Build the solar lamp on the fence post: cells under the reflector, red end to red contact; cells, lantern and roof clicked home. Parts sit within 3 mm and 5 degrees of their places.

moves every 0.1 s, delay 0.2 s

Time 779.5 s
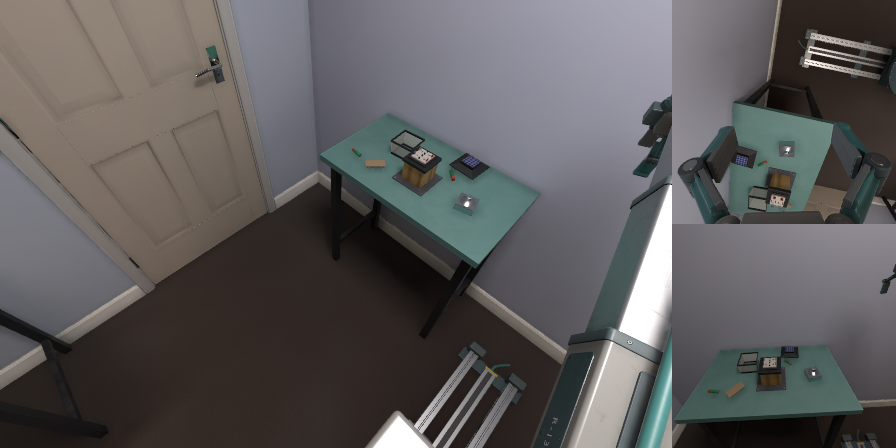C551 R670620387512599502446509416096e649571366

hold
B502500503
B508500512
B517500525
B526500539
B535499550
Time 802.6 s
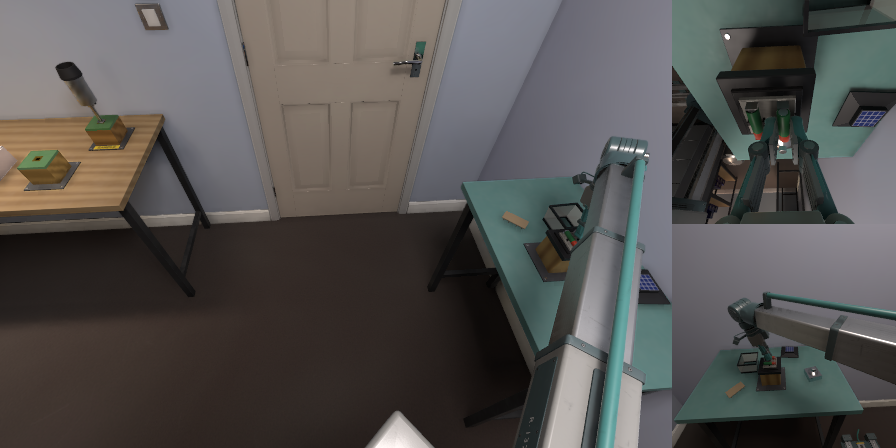C551 R669678380502594467600500507012e654625378

hold
R500503502501500501510
R500502502501500501507
hold
hold
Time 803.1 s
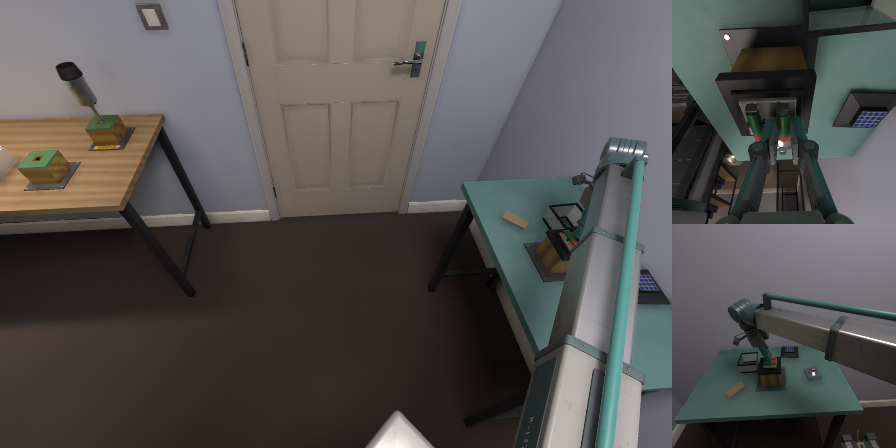C551 R669678380502594467600500507012e654625378

R500499499
R500491497
R501484494
R501484491
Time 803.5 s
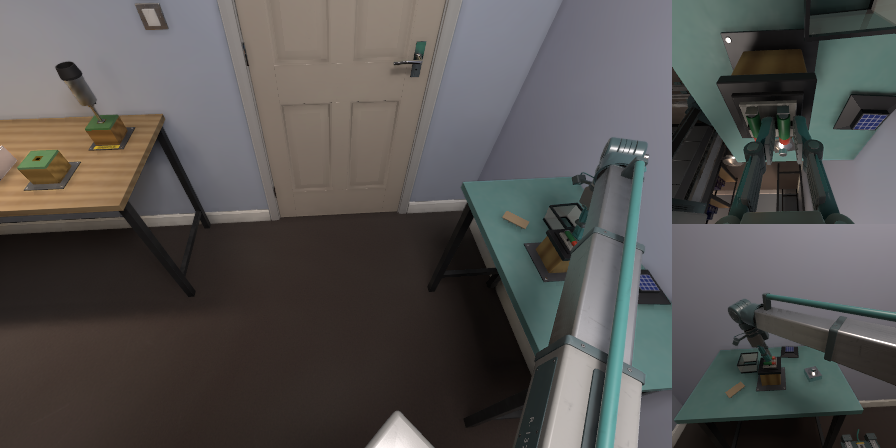C551 R669679380502595468600500507020e654625377

R501489489
R501496491
hold
hold
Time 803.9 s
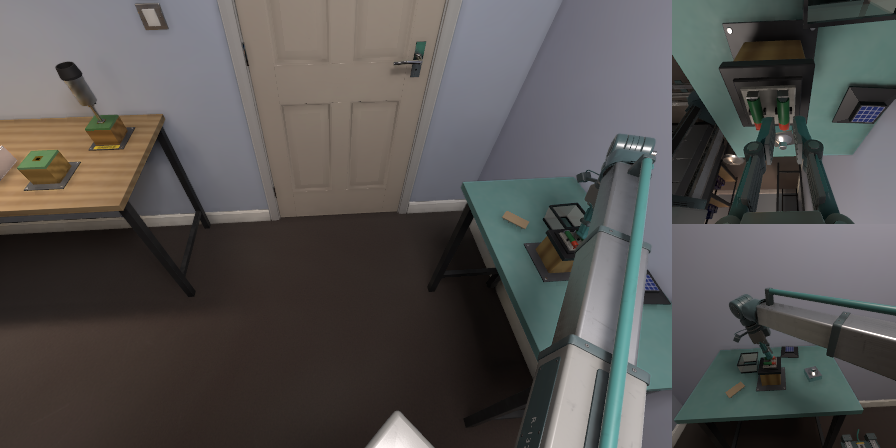C551 R669674378502595468600500507020e654621375

R500500499500500500480
hold
hold
hold
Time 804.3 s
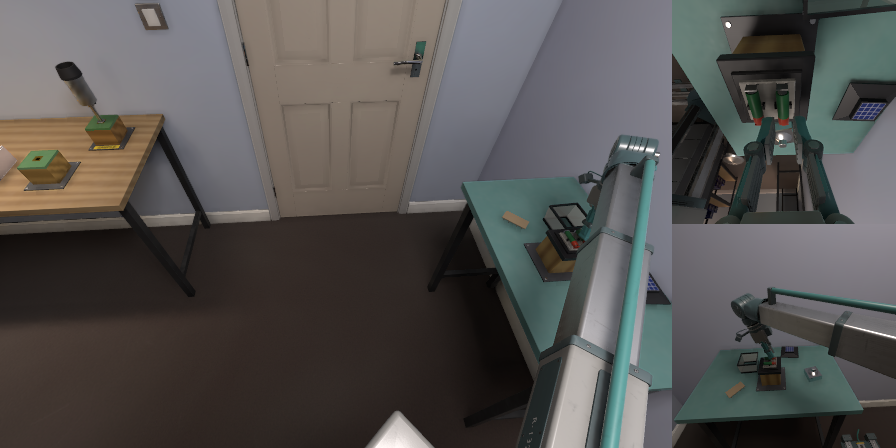C551 R670674376502595468600500507020e654621374

hold
hold
hold
R500504500
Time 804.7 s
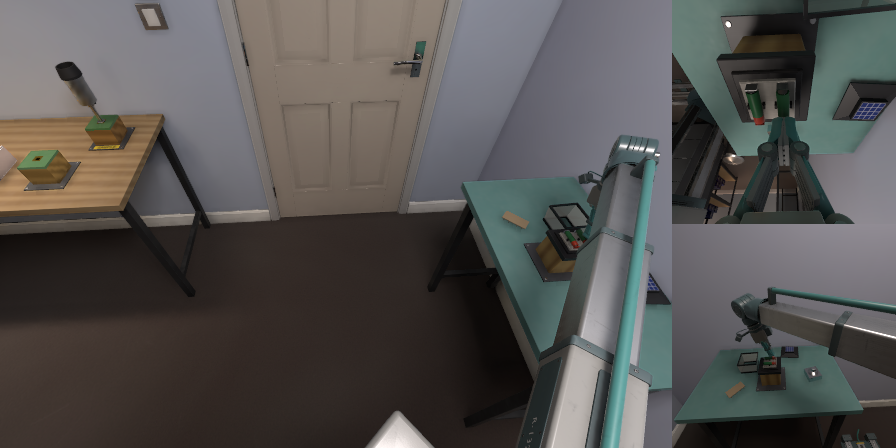C551 R669674376502595468600500507000e654621374

R500507500
R500511500
R500511500
R500512500
R500514500501500500500
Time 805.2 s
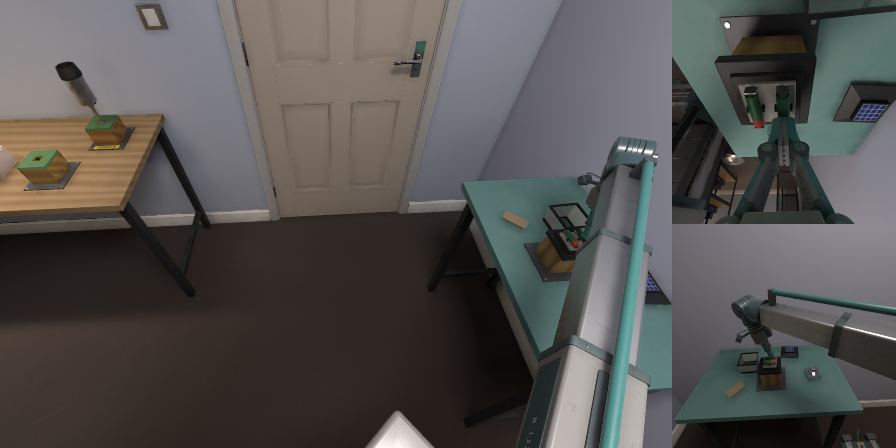C551 R670676376502595468600500507000e654623374

R500513499
hold
hold
hold
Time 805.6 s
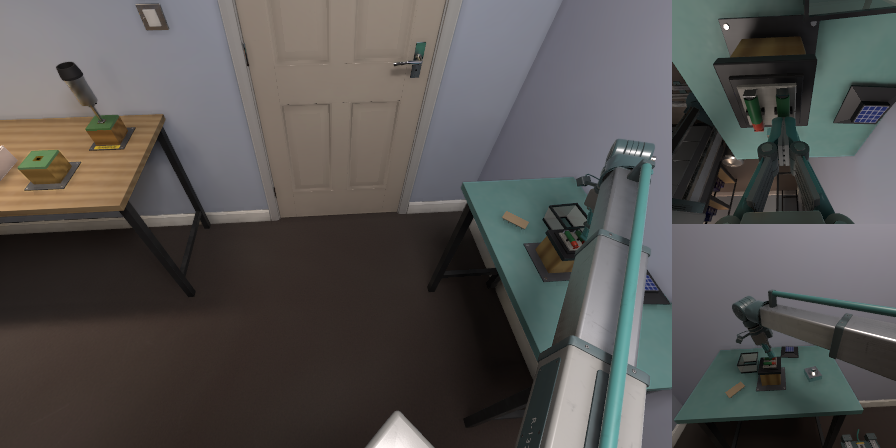C551 R670677377502595469600500507000e655624374

R500504500
R500496498
R501492487503501500500
R501489472510502499536
R501493457517503499500
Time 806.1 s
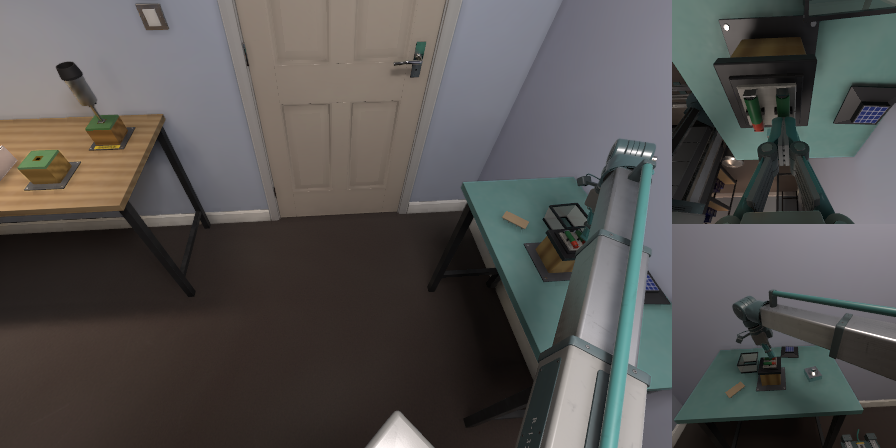C551 R670676376502595469600500507000e654623373

R500501448521503499500
R500510445523503500500
R500514443524503500500
R500516443524503500500
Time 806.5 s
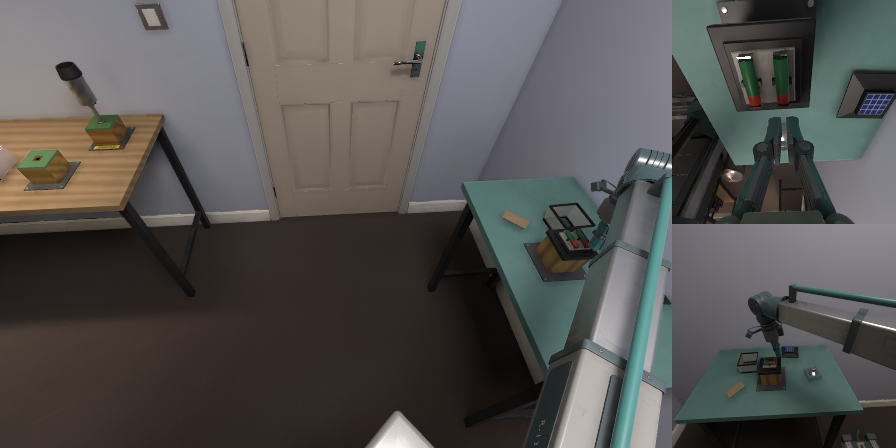C551 R670675366502598482600499504011e653620356

R501517443524504500500
R501518444524504500500
R501519444524504501500
R501519446523503501500
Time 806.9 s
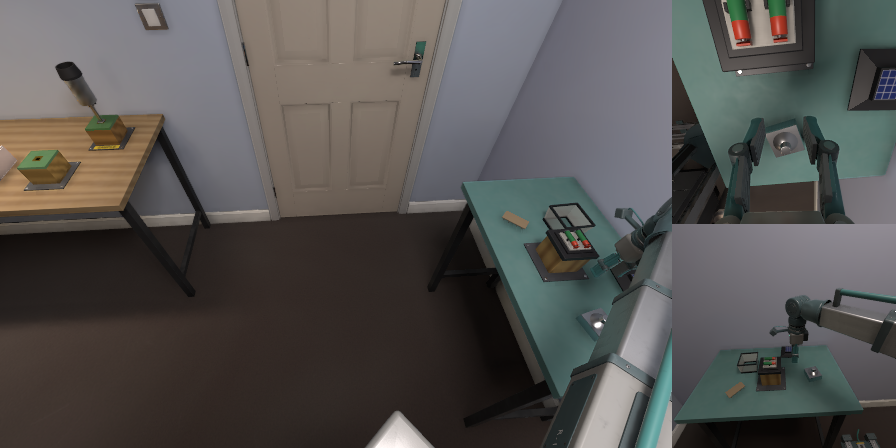C551 R670679348502600508600498501042e651623326

R500521451522503501500
R500521464517502500500
R500521478511502500500
R501515490
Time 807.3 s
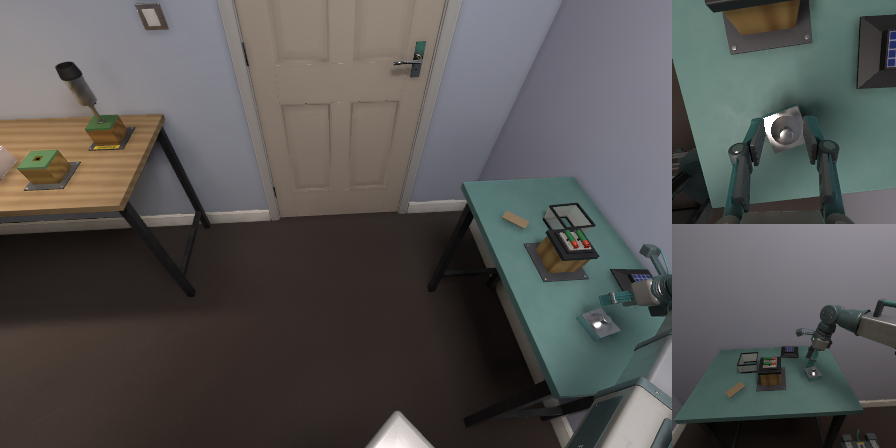C551 R670685331502594533600500496042e650631297

hold
hold
hold
R500500500500500500500
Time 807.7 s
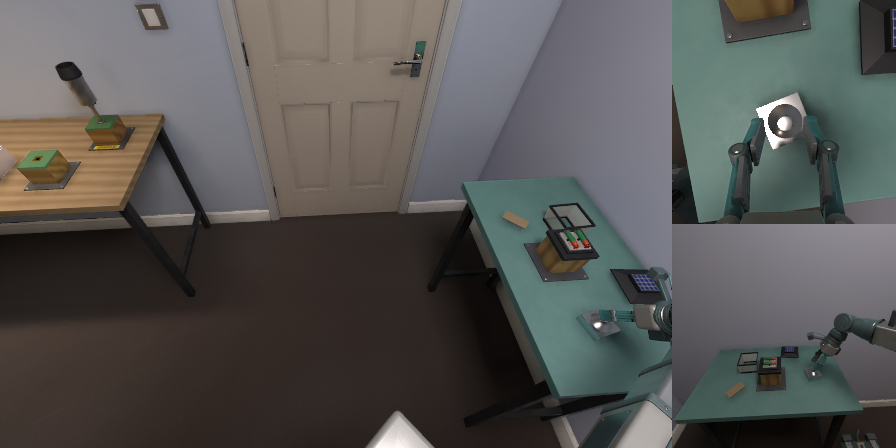C551 R670691325502591542600500495042e648637287

hold
R500501500
R500508501
R500515503
R500519504
R500518504
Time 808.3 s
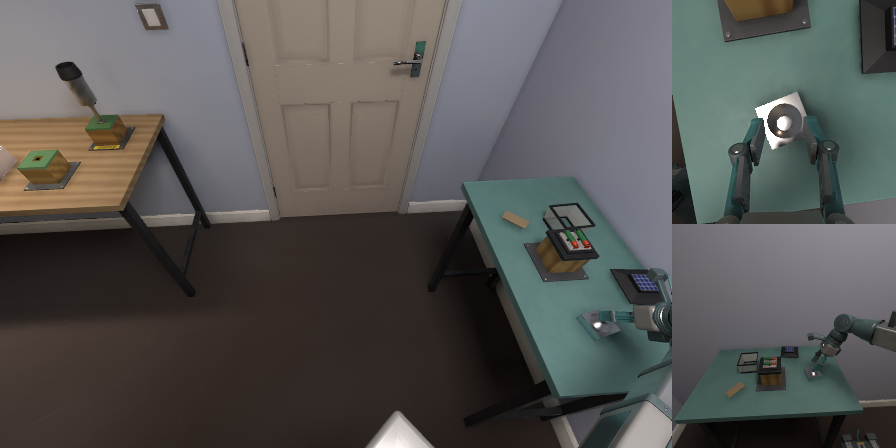C551 R670692325502591542600500495042e649638287

R500512502
hold
hold
R500501500
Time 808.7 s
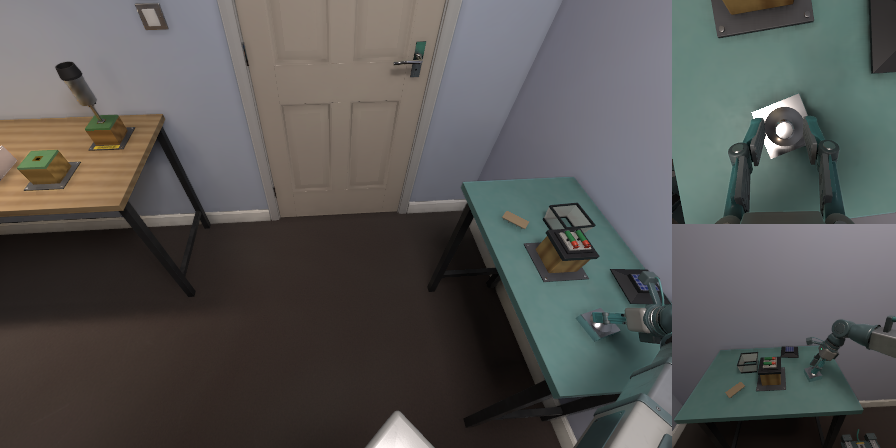C551 R670697327502591542600500495042e649642288

R500501500500500500460
R500500500500500500460
R500500500500500500460
hold
R500500500500500500467
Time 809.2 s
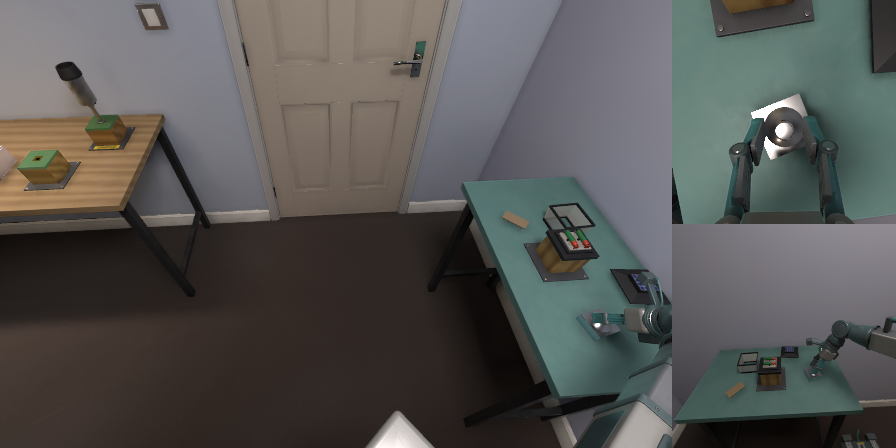C551 R670697327502591542600500495038e649643288

hold
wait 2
R500496499
R500487498
R499475504500501500500
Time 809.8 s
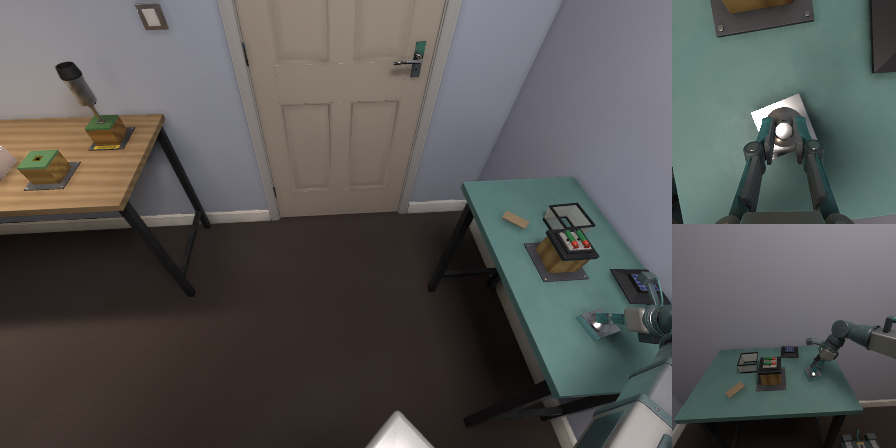C551 R670697327502591542600500495020e649643288

R498463516500503500500
R496455530500505500500
R496452541500506500500
R495452548500506500500
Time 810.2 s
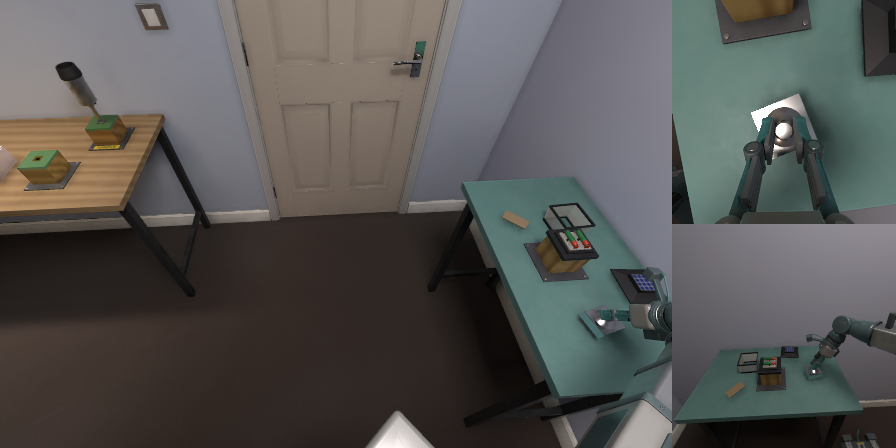C551 R670691328503591542600500494020e648638289

R495453552500507500500
R494454554500507500500
R494456556501507500500
R494458557501507500500
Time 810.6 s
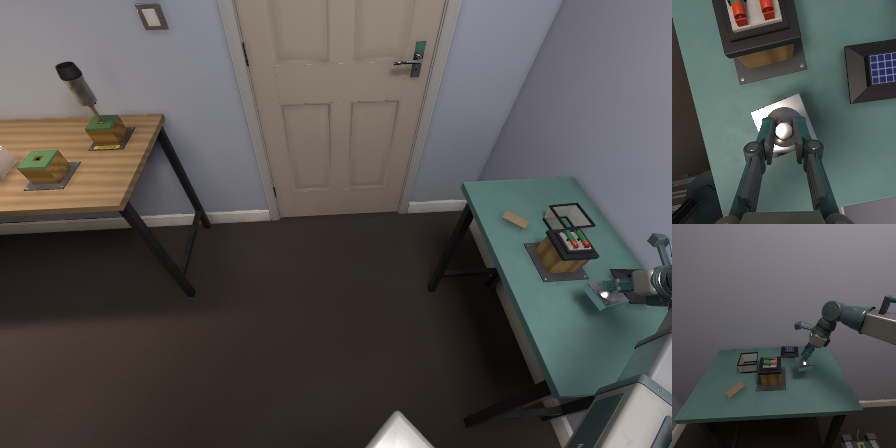C551 R669676341505591541599500487020e647625302

R494461559501507500500
R494470560501507500500
R494482561500506500500
R495498551500505500500
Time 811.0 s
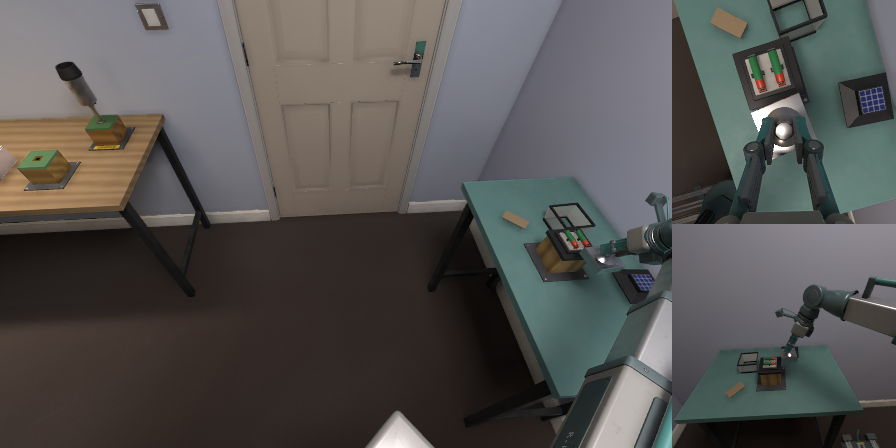C551 R667663359509591541598500479020e645614318

R497510536500504500500
R498515519501503500500
R499512507
hold
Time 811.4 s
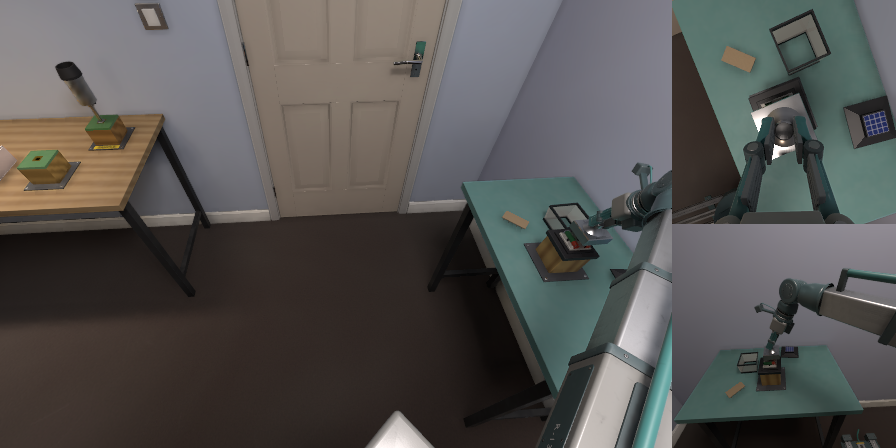C551 R665660375511591540596500474020e643611333

hold
hold
hold
R500507500499500500500
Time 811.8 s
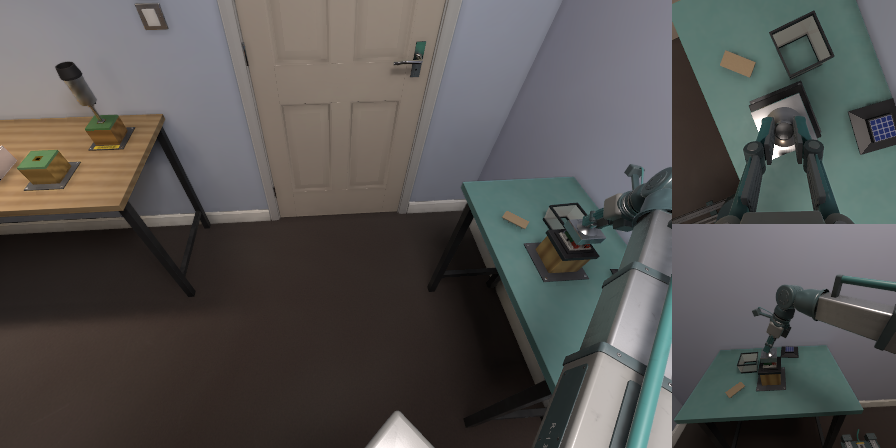C551 R665663377512591541596500472020e643613335

R500514500
R500520500
R500520500499500500500
R500518500
R500515500
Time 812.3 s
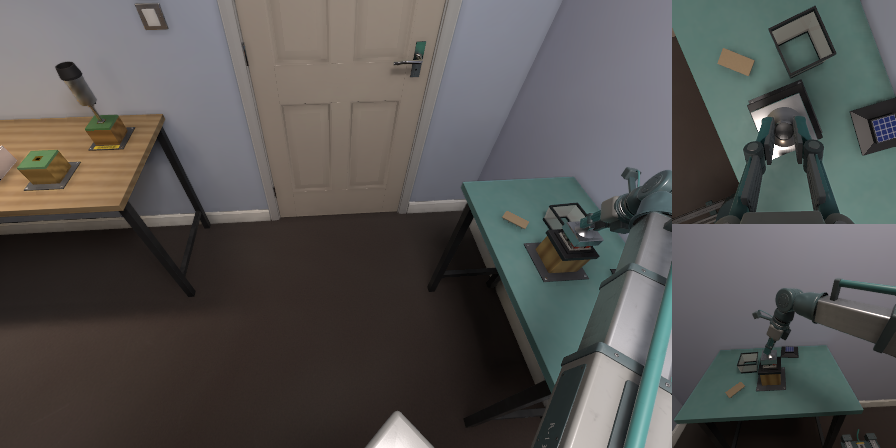C551 R665666377512591540596500472020e643616335

hold
hold
hold
R500501500
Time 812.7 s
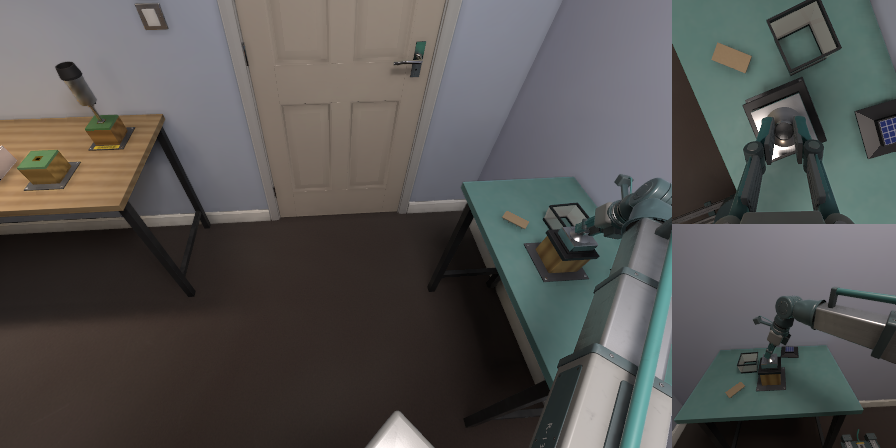C551 R665671377512591539596500472020e643620336

hold
hold
R500501500500500500516
hold
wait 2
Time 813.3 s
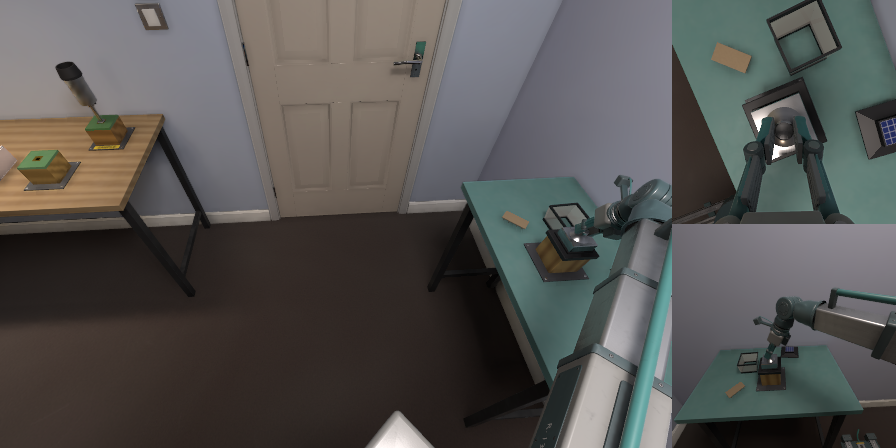C551 R665671377512591540596500472020e643621336

hold
hold
R501495500
R502486500500499500500
R511484508500496500500
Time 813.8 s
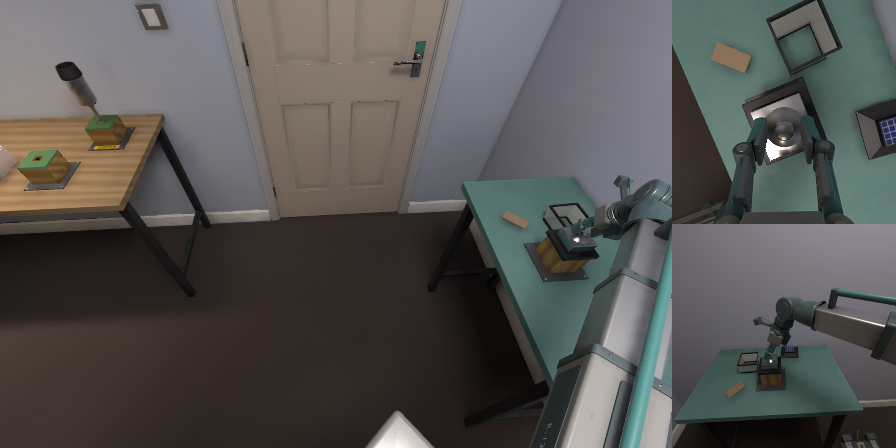C551 R665672377512591540596500472036e643621335

R526489522500491500500
R541500536500487500488
R550510546499484500500
R552518549500483500500
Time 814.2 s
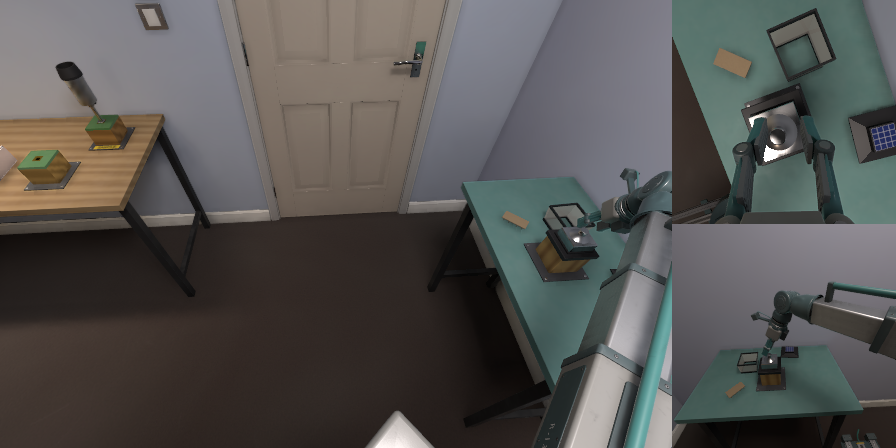C551 R670668381510591540597500477036e646618337

R551523550500483500500
R548530548501483500500
R543536546501483500500
R534539538501485500500
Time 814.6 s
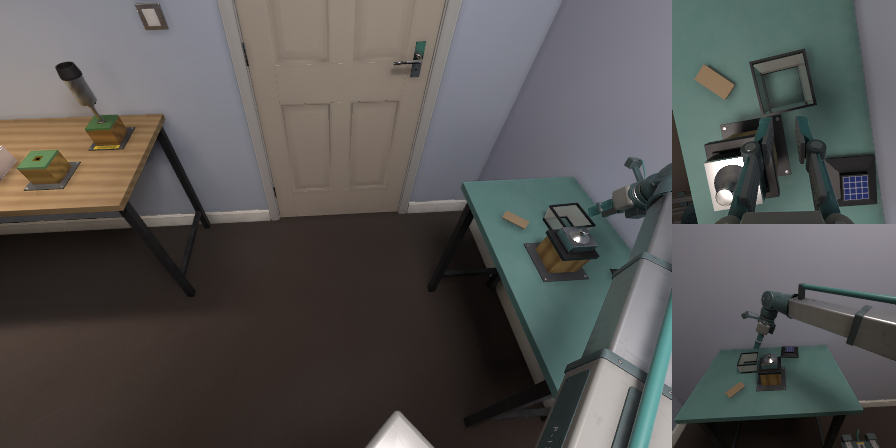C551 R685673396502591541600500495024e665621352

R522536527501489500500
R511528516
R504516507
hold
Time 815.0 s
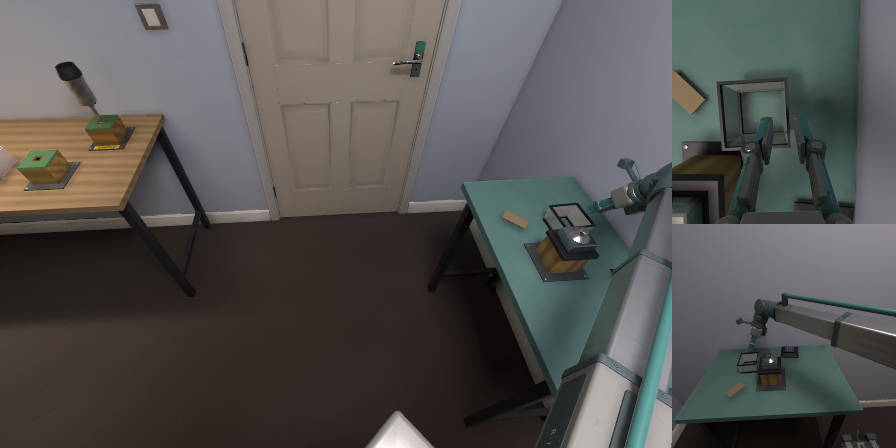C551 R696684407495591541599500511024e681631365

hold
hold
hold
R500508502
R499515504
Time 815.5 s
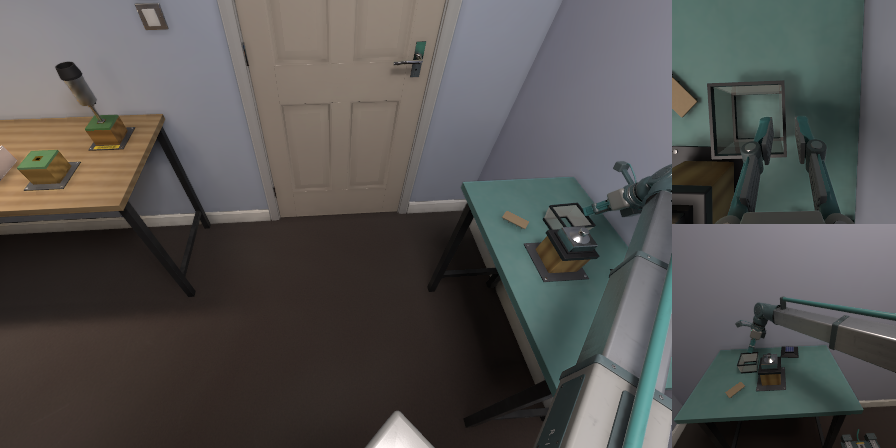C551 R696687408495591542599500512024e682635366

R499520504
R499518504
R500512502
hold
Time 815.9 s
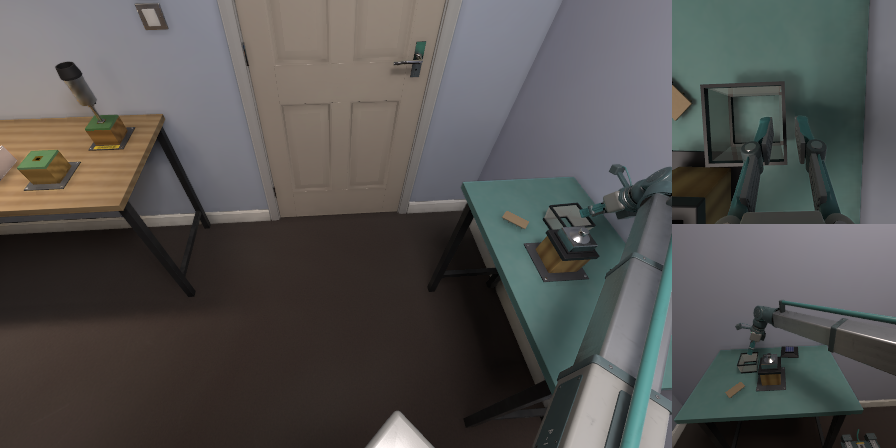C551 R696691409495591542599500512024e682638367

hold
hold
R500500500501500500476
hold
hold
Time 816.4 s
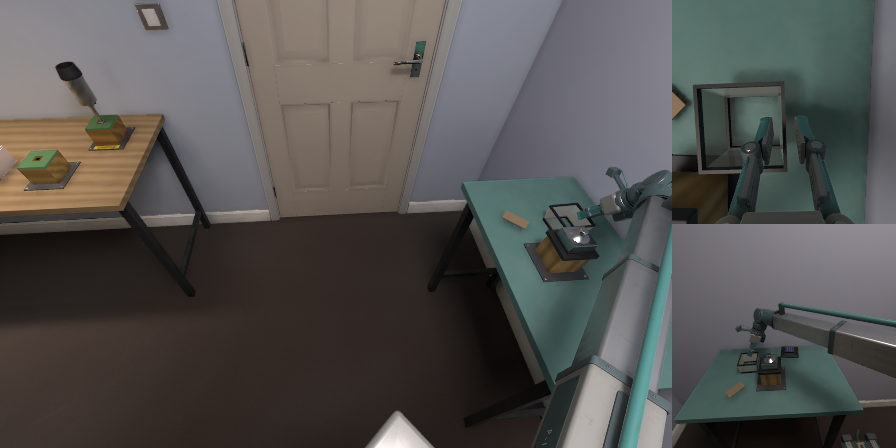C551 R696694410495591542599500512024e682641368

R500500500500500500500
hold
hold
hold
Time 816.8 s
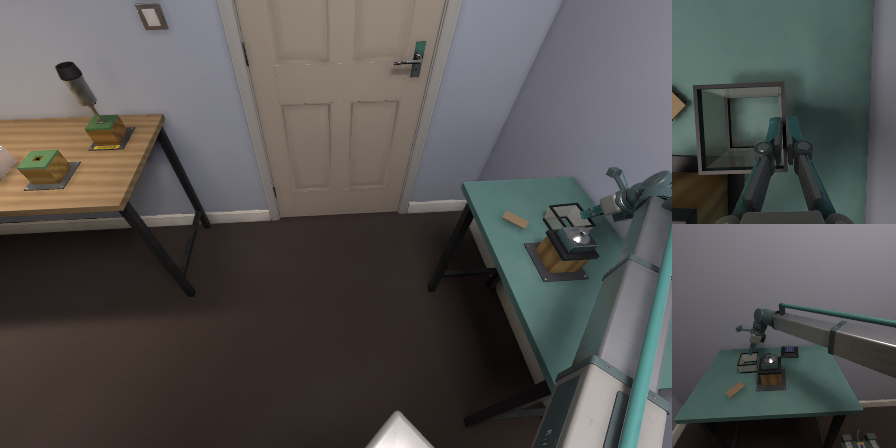C551 R696694410495590542599500512004e682641367

hold
R500495500
R500486500
R499470499
R499454498
R497440495500501500500
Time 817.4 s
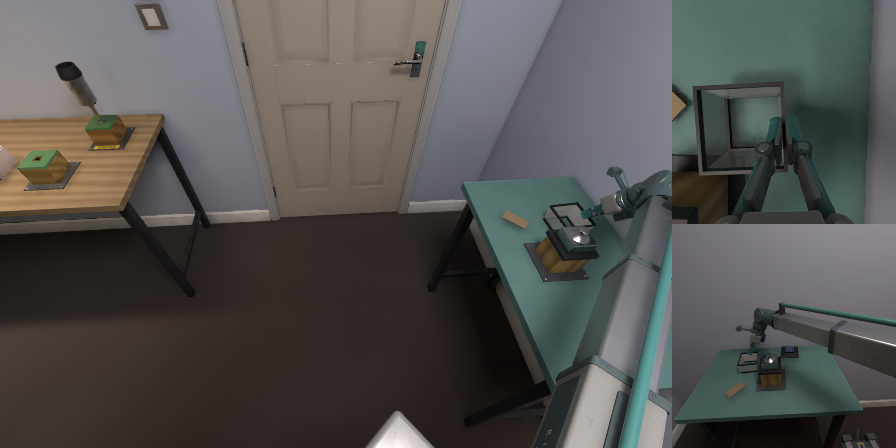C551 R696693410495591542599500512003e682640367

R495432491
R491431485500502500500
R487432478
R482437470
